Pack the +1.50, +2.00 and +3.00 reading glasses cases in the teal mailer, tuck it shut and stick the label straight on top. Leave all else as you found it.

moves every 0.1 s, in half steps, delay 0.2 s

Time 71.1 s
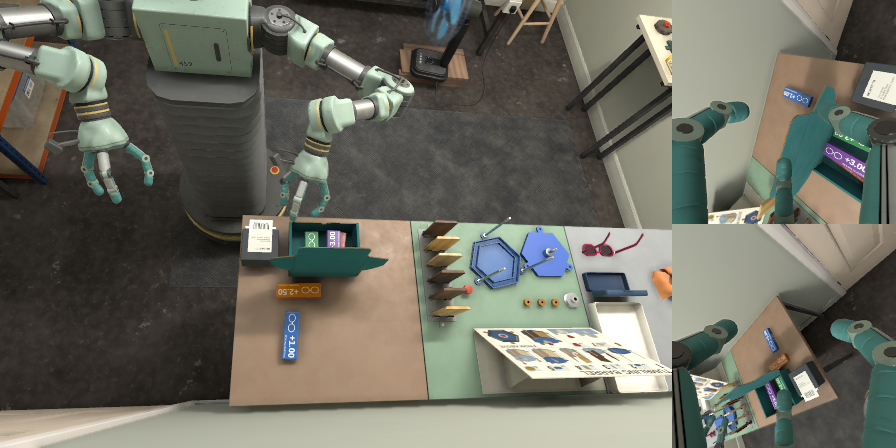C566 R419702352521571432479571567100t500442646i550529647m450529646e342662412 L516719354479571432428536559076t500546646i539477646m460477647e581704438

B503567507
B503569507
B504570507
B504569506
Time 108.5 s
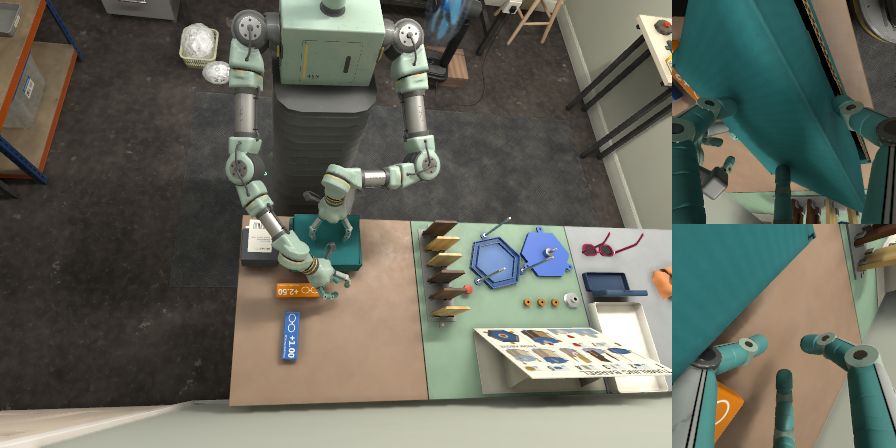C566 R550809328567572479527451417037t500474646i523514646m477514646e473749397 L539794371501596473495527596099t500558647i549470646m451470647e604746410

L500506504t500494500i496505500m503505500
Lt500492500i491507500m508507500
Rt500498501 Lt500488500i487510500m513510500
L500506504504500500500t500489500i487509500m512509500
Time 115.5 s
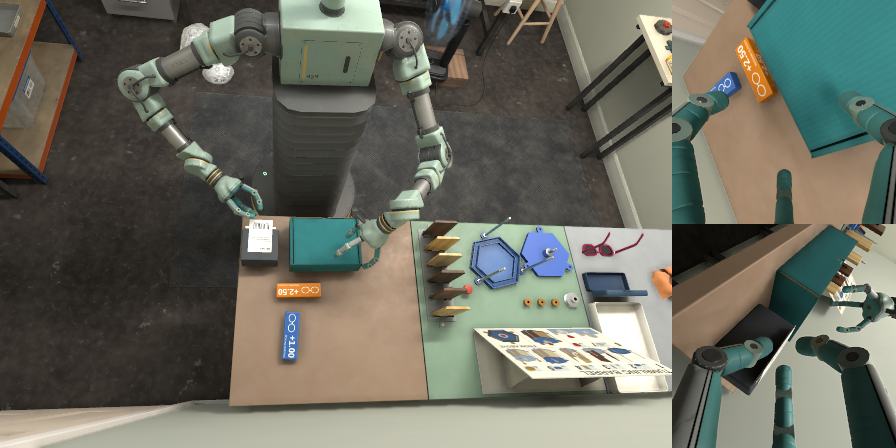C566 R477803387578531446525405482027t500479646i519511647m481510647e392742458 L556787350450582471496531595115t500566646i557467647m443467646e622757426

R531506457 Li490506500m511506500
R525504469 Li490506500m511506500
Lt500498500i490506500m511506500
Lt500495500i490506500m510506500
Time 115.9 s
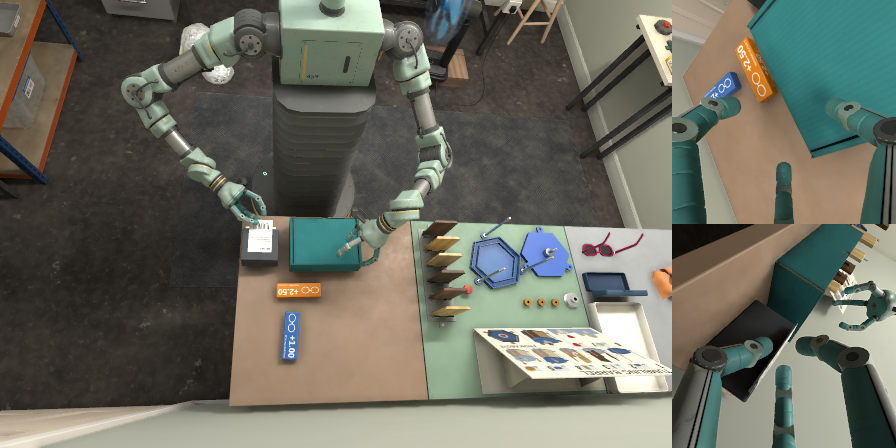C566 R481804381578531446525405482027t500479646i519511647m481510647e395745453 L556787350450582471496531595086t500552646i544474647m457475646e622757426

Lt500493500i489506500m510506500
Lt500488500i489506500m510506500
Lt500488500i489506500m510506500
Lt500488500i489506500m510506500
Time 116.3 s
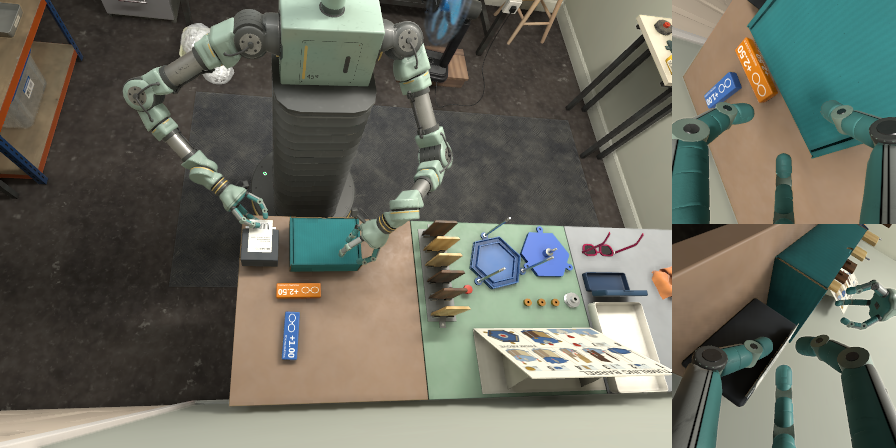C566 R482804380578531446525405482027t500479646i519511647m481510647e395745452 L556787351450582471496531595066t500547646i534480647m468481646e622757426

Lt500488500i495503500m504503500
Lt500488500i495503500m504503500
Lt500499500i497502499m502502499
Rt500505500i495497500m505498500 Lt500499500i497502500m502501500
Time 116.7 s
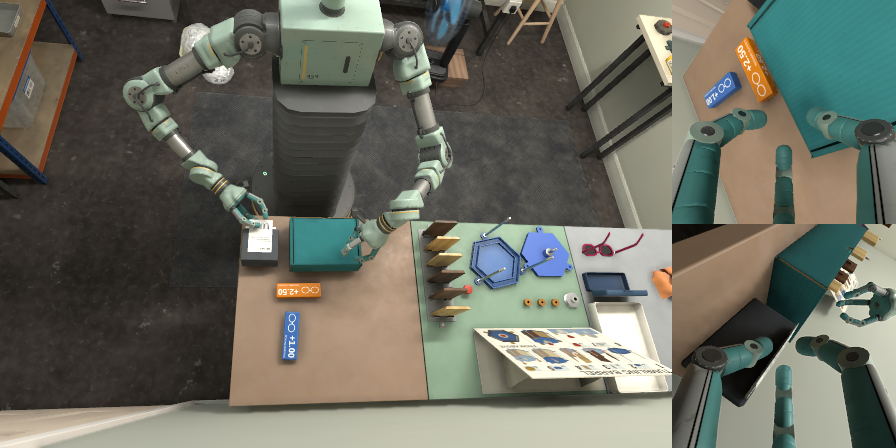C566 R482804380578531446525405482027t500479646i519511647m481510647e395745452 L556787350450582471496531595040t500530646i524486647m477487647e622757426

Lt500498499i497502499m502501499
Rt500505500i495497500m505498500 Lt500491498i492505497m508504497
Rt500505500i495497500m505497500 Lt500496500i499500500m501500500
Rt500505500i495497500m505497500 Lt500500501i499500500m501500500
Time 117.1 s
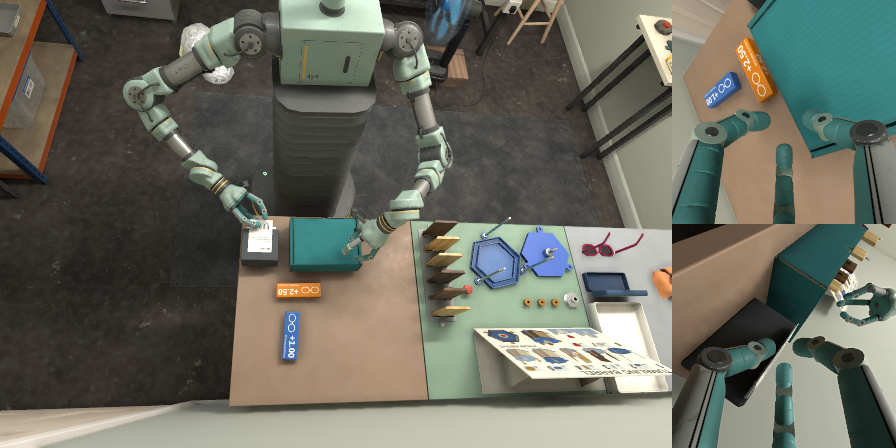C566 R482804380578531446525405482017t500483647i515509647m486509647e395745452 L556787350450582471496531595031t500526646i519489646m480489645e622757426

Rt500505500i495497500m505497500 Lt500497499i495503498m505503498
Rt500505500i494497499m505497499 Lt500499501i503499501m498499501
Rt500505500i494497499m505497499
Rt500505500i494497499m505497500 Lt500501501i505497502
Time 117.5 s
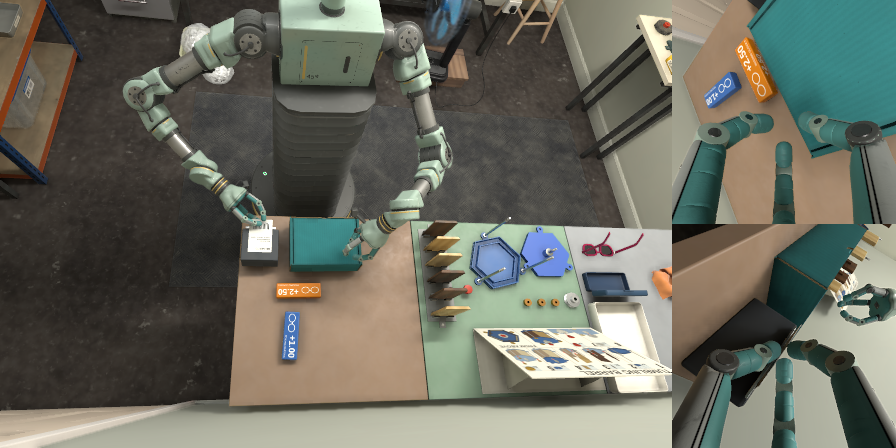C566 R482804380578531446525405482007t500488647i510506647m490506647e395745452 L556787350450582471496531595025t500523646i516491645m483490644e622757426

Rt500499499
Rt500503499i497497498m502499499
Rt500506496i493495495m506496495
Rt500510495i489493492m509495492
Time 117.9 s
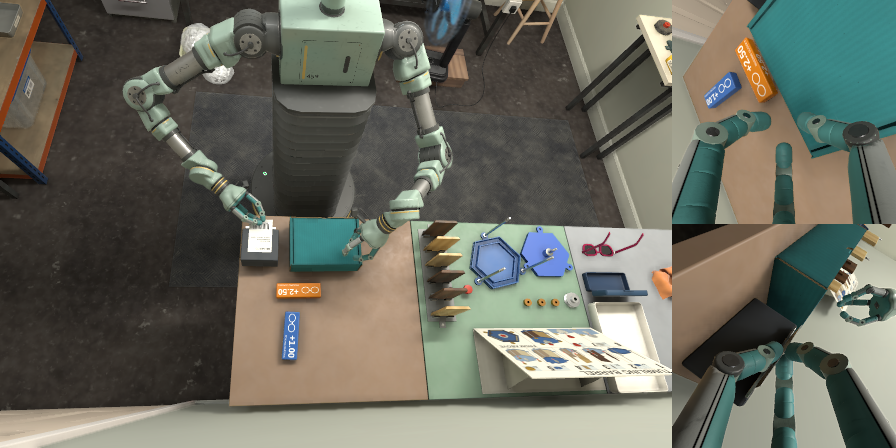C566 R482804380578531446525405482002t500489647i507505648m493504648e395745452 L556787351450582471496531595031t500524647i520488647m480488646e622757426

Rt500510495i488492492m510494493
hold
hold
hold
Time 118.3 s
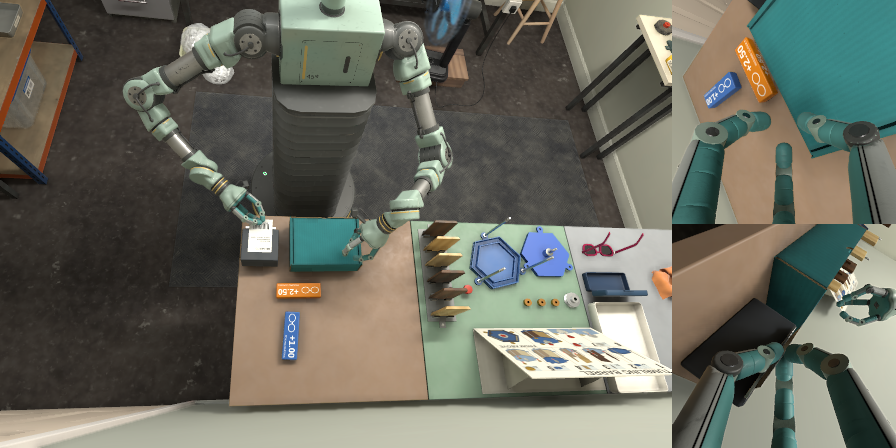C566 R482803380578531446525405482000t500491646i506505647m494504646e395745452 L556787350450582471496531595031t500524647i520488647m480488646e622757426

hold
R500504504
hold
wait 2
R500482500
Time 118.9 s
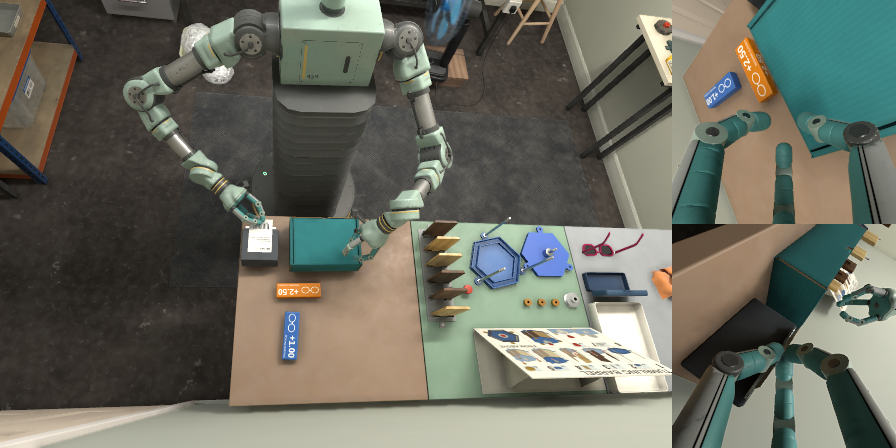C566 R482804380578531446525405482000t500491647i506505647m494504646e395745452 L556787350450582471496531595031t500524647i520488647m480488646e622757426

R500464498
R502444496
R506434494
R520428493502500500500
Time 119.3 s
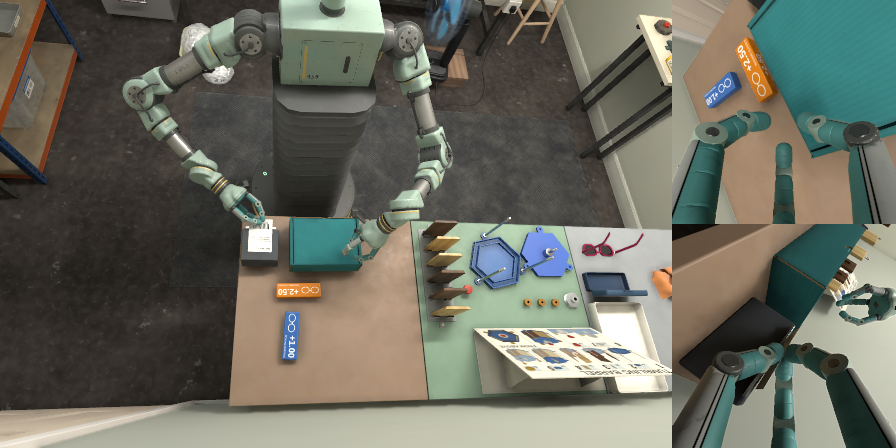C566 R482801380578531446525405482000t500492646i505504646m494503646e394743453 L556787350450582471496531595031t500524647i520488647m480488646e622757426

R540424495504500500500
R574428498508498500500
R606436499512498500500
R634452498518498501500
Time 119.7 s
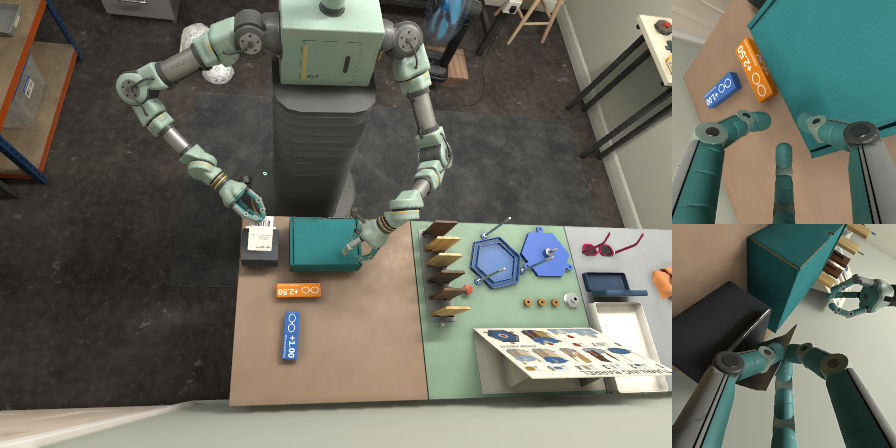C566 R484792378578531446525405481000t500492646i505504646m494503646e392740452 L556787351450582471496531595031t500524647i520488647m480488646e622757426

R648470493520498501500
R654484487522498501500
R654496483522498501500
R652502483522498501500
